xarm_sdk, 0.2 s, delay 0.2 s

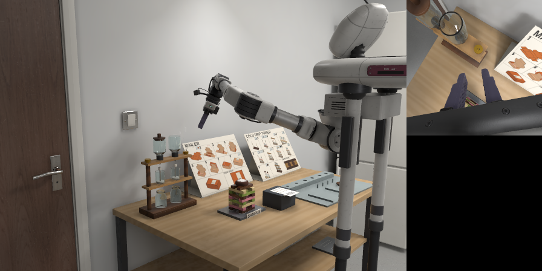R 836 135 1169, 31 29 -91, 70 -71 1, 27. Base. Camera -399 1370 1419, 69 -70 -17, -71 -70 -1
arm.set_servo_cartesian([835.8, 134.9, 1168.9, 179.5, -24.9, 44.6])
arm.set_gripper_position(206)
base.move(0.0, 0.0, 0.0)

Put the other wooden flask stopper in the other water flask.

arm.set_servo_cartesian([806.4, 33.8, 1118.7, 179.5, -24.5, 44.5])
arm.set_gripper_position(229)
